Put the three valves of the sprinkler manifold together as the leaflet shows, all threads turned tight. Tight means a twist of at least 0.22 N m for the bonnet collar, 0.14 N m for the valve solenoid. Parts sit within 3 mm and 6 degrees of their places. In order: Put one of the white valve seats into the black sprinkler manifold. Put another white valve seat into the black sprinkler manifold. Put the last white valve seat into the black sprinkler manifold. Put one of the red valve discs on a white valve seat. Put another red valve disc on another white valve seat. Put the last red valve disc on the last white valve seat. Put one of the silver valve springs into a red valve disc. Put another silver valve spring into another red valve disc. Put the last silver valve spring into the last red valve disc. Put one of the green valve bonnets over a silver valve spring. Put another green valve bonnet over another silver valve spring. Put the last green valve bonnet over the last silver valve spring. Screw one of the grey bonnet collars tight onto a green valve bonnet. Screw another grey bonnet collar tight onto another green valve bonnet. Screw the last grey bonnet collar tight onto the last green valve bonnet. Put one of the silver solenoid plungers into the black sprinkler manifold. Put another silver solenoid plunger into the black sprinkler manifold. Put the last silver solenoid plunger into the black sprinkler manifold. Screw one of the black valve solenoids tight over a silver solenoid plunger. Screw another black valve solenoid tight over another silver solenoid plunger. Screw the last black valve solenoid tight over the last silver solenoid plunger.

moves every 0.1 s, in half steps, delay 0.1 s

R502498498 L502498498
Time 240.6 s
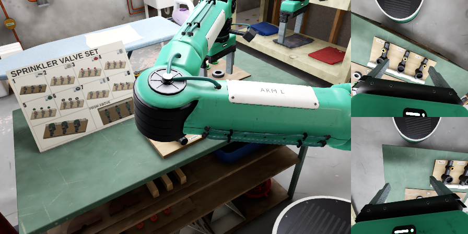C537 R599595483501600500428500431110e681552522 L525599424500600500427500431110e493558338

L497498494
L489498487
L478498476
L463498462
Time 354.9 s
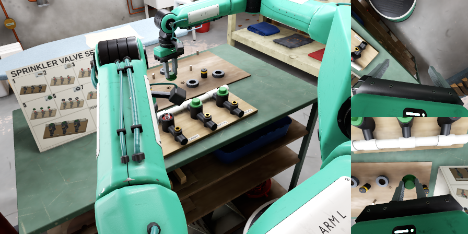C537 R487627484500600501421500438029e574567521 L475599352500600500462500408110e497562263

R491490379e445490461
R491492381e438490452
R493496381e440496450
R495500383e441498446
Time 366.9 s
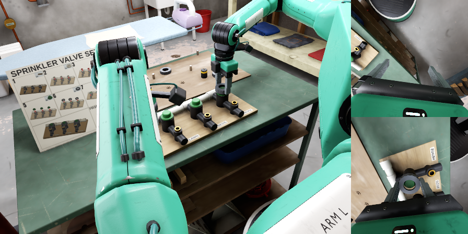C537 R537636467500600500540500408055e602571533 L475599352500600500462500408110e497561263

R502510498
R502510500
R502508500
R502506500
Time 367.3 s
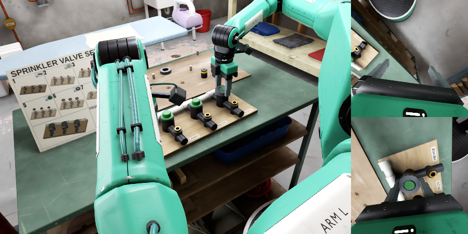C537 R537638467500600500540500408055e602572533 L475599352500600500462500408110e497561263

R502498500
hold
hold
hold
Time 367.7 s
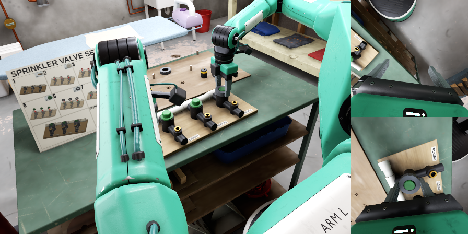C537 R537638467500600500540500408055e602572533 L475599352500600500462500408110e497561263

hold
hold
R502498500500522500500
R502500500500546500500
R502500500500572500500
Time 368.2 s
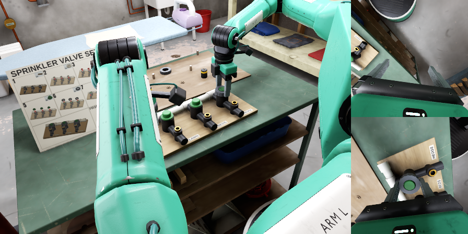C537 R537638467500600500529500404055e602572533 L475599352500600500462500408110e497561263

R502500500498592500500
R502500498498600500500e498500500
R502500498498602500500
R502500498498602500500
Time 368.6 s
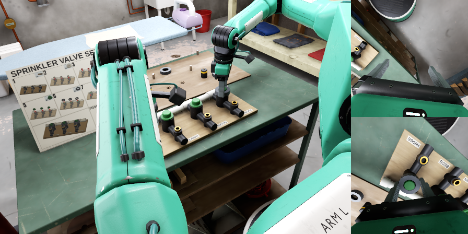C537 R537638467500600501461501408055e602573533 L475599352500600500462500408110e497561263

R502500498498604502500e502506500
R502500500498604502500
R500500500498604502500e500502500
R500500500498602502500
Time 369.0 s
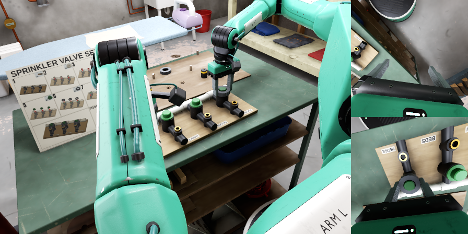C537 R537638467501600501404501472055e601573533 L475599352500600500462500408110e497561263

R500500500498602502500
R500500500498604502500e502504502
R500500500498604502500
R500500500500602502500
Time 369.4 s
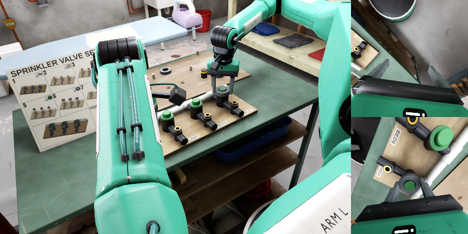C537 R537638467501600500408501539055e601574533 L475599352500600500462500408110e497561263

R500500500500602502500e502504502
R500500500500602502500
R502500500500604502500e500500500
R502500500500604502500
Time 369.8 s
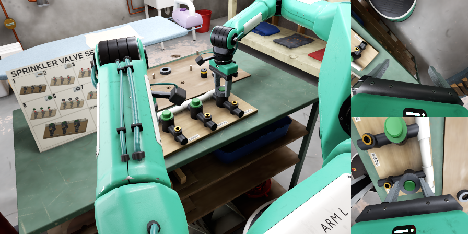C537 R537638467501600500462500593055e601575533 L475599352500600500462500408110e497561263

R502500500500602502500
R502500500500602502500
R502500500500602502500e502500502
R502500500498602500500
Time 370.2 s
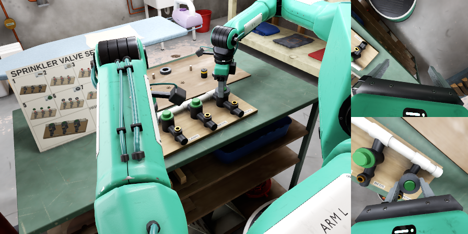C537 R537638467500600500538500592055e602576533 L475599352500600500462500408110e497561263

R502500500498604500500
R502500500498602502500
R502500500498602502500e502500500
R502500500498602502500
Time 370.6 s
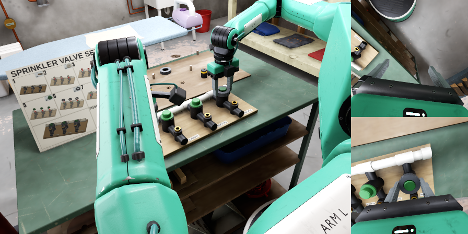C537 R537638467500600500592499538055e602576533 L475599352500600500462500408110e497561263

R502500500498600502500
R502500500498582502500
R502500500500558502510
R502500500500530502500
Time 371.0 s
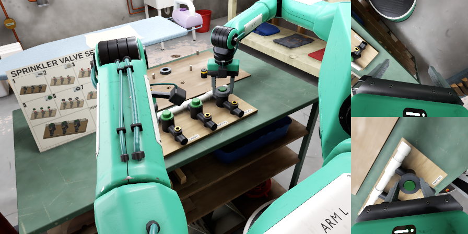C537 R537639467500600500596500473055e602577533 L475599352500600500462500408110e497561263

R502500500500510502500
hold
R502498498500496500500
R502498498500478500500e500492502
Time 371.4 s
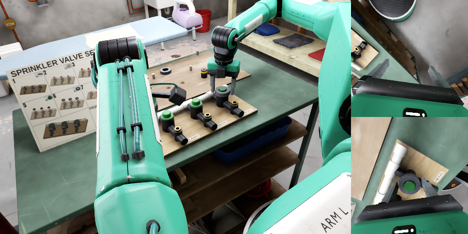C537 R537639467500600500594500465065e602577533 L475599352500600500462500408110e497561263

R500498500500454500500
R500498500500428500500
R500498500500408500500
R502498500502400500500e496492500
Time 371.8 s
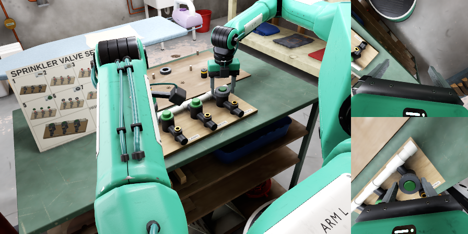C537 R537639467500600500600500506065e602576533 L475599352500600500462500408110e497561263

R502498498502398502500
R500498498502396500500
R500498498500396500500
R500498498500398500500
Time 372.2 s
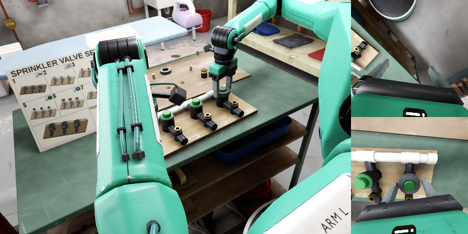C537 R537639467500600500566500575065e602576533 L475599352500600500462500408110e497561263

R502500500502398500500e496494500
R502500500502396500500
R502498498500396500500
R502498498500398500500e498496500
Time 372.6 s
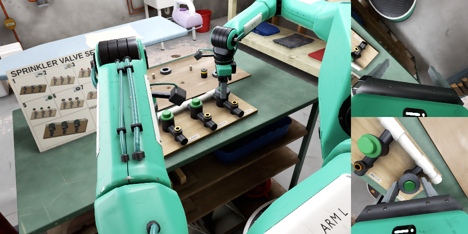C537 R537639467500600500494500600065e601575533 L475599352500600500462500408110e497561263

R502498500500398500500
R502498500500396500500
R502500498500396500500e498496502
R502498498500396502500
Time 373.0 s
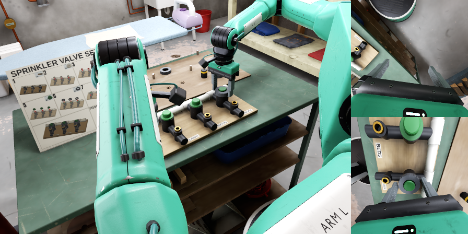C537 R537639467500600500425500566065e602575533 L475599352500600500462500408110e497561263

R502498500502396502500
R502498500502398500500
R502498500502398500500e496496500
R502498500500396500500
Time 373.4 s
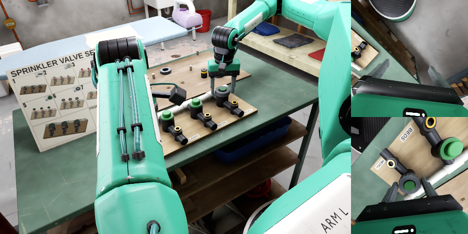C537 R537639467500600500401500484065e602574533 L475599352500600500462500408110e497561263

R502498500500396500500
R502500500502398500500e496494500 Le498502504
R502500500502400500500
R502498498502418500500
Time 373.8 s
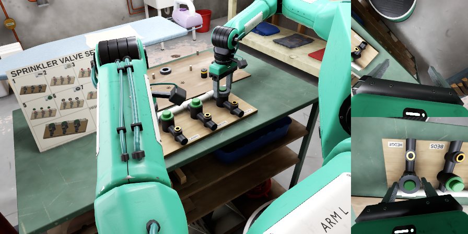C537 R537639467500600500441500419065e602573533 L475599352500600500462500408110e497561263

R502498498500442500500
R500498500500470500500
hold
hold
